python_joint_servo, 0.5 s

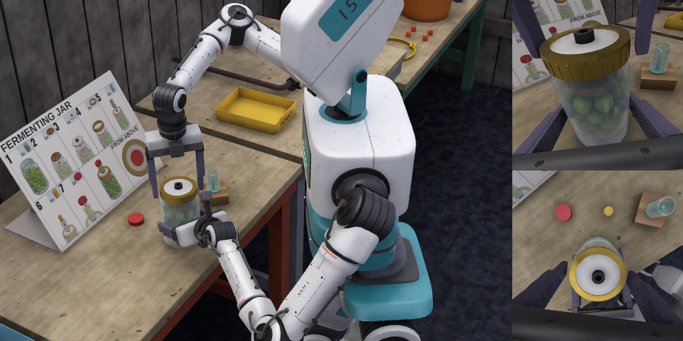R joints 114 35 -113 103 107 -77 138, 448 -151 960, 0 0 -100, -97 -25 0, 103. L joints 34 19 -67 105 26 -38 14, 448 -152 856, 43 -78 -45, -88 -48 0, 97. Torso joints 354. Base. Camera 277 1399 2129, -1 -81 -59, -100 3 -1
right.servo_j([1.991, 0.607, -1.979, 1.804, 1.876, -1.347, 2.407])
right.gripper.move(0.103)
left.servo_j([0.591, 0.334, -1.167, 1.839, 0.462, -0.664, 0.245])
left.gripper.move(0.097)
torso.move(0.354)
base.move(0.000, 0.000, 0.000)

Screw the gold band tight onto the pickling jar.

right.servo_j([1.936, 0.626, -1.905, 1.804, 1.835, -1.398, 1.473])
left.servo_j([0.596, 0.331, -1.168, 1.838, 0.465, -0.672, 0.244])
left.gripper.move(0.088)
